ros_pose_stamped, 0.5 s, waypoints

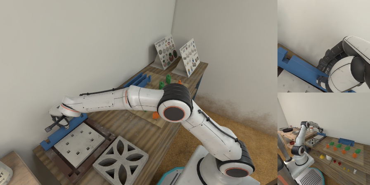R 802 368 104, 14 1 -99, 98 13 14, 8, tips 21 51 176, 34 81 178, 9 81 178, -15 61 79, -31 59 72. Base. Camera 165 440 736, 52 -58 -63, -74 -67 1
pose: {position: {x: 0.8023, y: 0.3682, z: 0.1037}, orientation: {x: 0.659, y: 0.749, z: 0.050, w: 0.048}}
gripper: {position: 0.0084}
thumb: {thumb_x: 0.0205, thumb_y: 0.0513, thumb_z: 0.1761}
index: {index_x: 0.0344, index_y: 0.0805, index_z: 0.1777}
middle: {middle_x: 0.0092, middle_y: 0.0814, middle_z: 0.1777}
ring: {ring_x: -0.0147, ring_y: 0.0613, ring_z: 0.0791}
little: {little_x: -0.0312, little_y: 0.0594, little_z: 0.0725}
base: {forward: 0.0000, left: 0.0000, turn_left: 0.000}

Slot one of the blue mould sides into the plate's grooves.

pose: {position: {x: 0.8051, y: 0.3676, z: 0.0982}, orientation: {x: 0.670, y: 0.740, z: 0.041, w: 0.041}}
gripper: {position: 0.0000}
thumb: {thumb_x: 0.0236, thumb_y: 0.0895, thumb_z: 0.1591}
index: {index_x: 0.0300, index_y: 0.0631, index_z: 0.1699}
middle: {middle_x: 0.0072, middle_y: 0.0624, middle_z: 0.1685}
ring: {ring_x: -0.0150, ring_y: 0.0619, ring_z: 0.0786}
little: {little_x: -0.0305, little_y: 0.0593, little_z: 0.0726}
